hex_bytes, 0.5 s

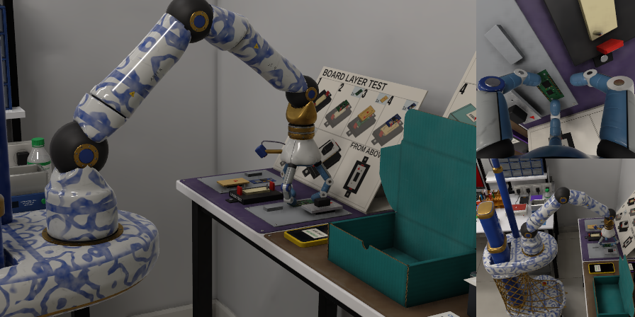R 145 551 1735, 1 100 -1, 54 0 84, 50, tips 0 -33 134, 29 16 134, -29 16 134. Camera 558, 0 25 97, 100 -1 0

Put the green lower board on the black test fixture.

7647A67BE800800800A378008008008008008008047FA7FD
